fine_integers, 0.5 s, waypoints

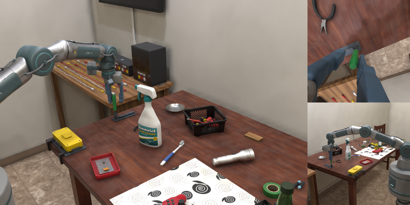R 703 -375 108, 8 2 -100, -1 100 2, 38. Base. Camera -763 -755 780, 90 11 -42, 9 -99 -5
70303,-37536,10763,-155,30651,260,3766,0,0,0

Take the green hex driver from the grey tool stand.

70221,-37756,9037,-156,30626,237,3766,-5,13,2
